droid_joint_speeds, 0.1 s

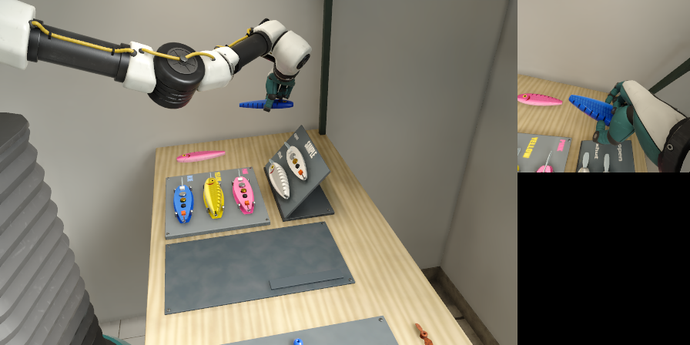R joints 28 59 53 82 -71 -28, 444 -623 173, 0 31 -95, 100 -2 -1, 23, tips 17 20 107, 16 73 108, 6 44 66, -10 42 59, -21 40 53. Torso joints 430. Base. Camera -644 -690 646, 84 8 -53, 7 -100 -4

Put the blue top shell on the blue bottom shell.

[-0.34, 0.11, 0.15, 0.55, -0.28, -0.67, 0.79, 0.000, 0.000, 0.000, 0.000, 0.000, 0.000, 0.000, 0.000, 0.000, 0.000, 0.000, 0.000, 0.000, 0.000, 0.000, 0.000, 0.000, 0.000, 0.00]
